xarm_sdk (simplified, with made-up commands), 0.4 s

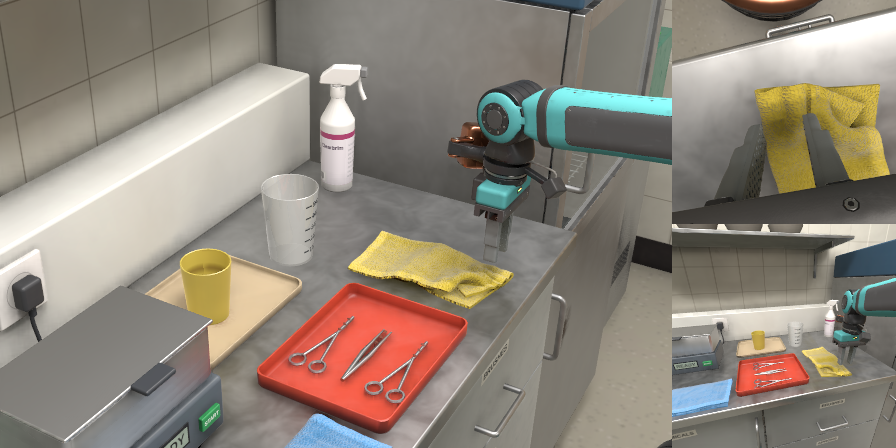R 408 -84 57, 0 6 -100, -1 100 6, 32. Camera -27 1155 829, 44 -75 -49, -86 -51 1
arm.set_servo_cartesian([408.1, -84.3, 56.7, 176.8, 0.2, -179.6])
arm.set_gripper_position(247)

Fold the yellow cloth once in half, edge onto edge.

arm.set_servo_cartesian([416.3, -32.2, 55.6, 179.9, 0.0, -194.0])
